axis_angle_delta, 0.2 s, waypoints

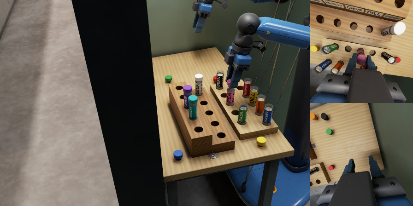R 342 -255 174, 29 -4 -96, -15 -99 0, 44. L 347 153 132, 20 -1 -98, -4 -100 0, 29. Base. Camera 808 1117 832, -14 -79 -60, -97 23 -8

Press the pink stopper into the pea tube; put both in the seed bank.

right position: 0.0 0.0 0.0
left position: 0.1 0.0 -0.7; gripper: 2.0
base: 0.0 0.0 0.0
